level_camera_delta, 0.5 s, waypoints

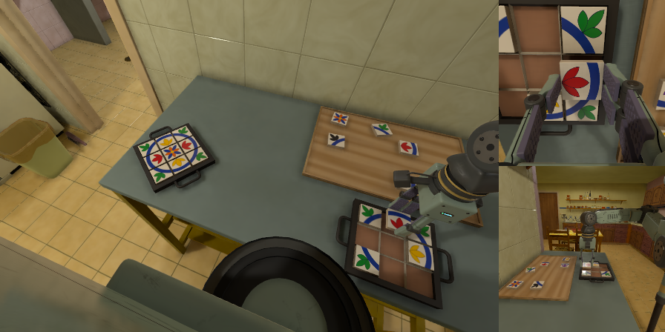R 337 455 178, 0 100 0, 36 0 93, 47. Base. Head 20 55. Camera 510, 0 82 57, 100 0 0

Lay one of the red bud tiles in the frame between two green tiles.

R500518502500500500490 B499500500
